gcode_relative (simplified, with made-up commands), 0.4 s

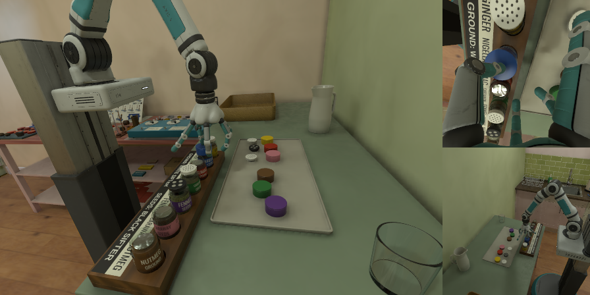R 480 -91 129, -3 4 -100, 71 -71 -5, 74, tips 0 -44 145, 113 -37 129, 27 37 146, -27 37 146, -111 -36 131. Base. Camera 646 -690 390, -19 90 -40, 98 17 -9

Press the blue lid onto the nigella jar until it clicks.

G91 G1 X2.5 Y1.2 Z28.9 A0.0 B0.2 C0.0 S75.2
M100 (thumb) 0.0 0.4 -0.8
M100 (index) -0.6 0.3 -0.7
M100 (middle) 1.0 1.0 -0.2
M100 (ring) -1.0 1.0 -0.2
M100 (little) -0.1 0.0 -0.1
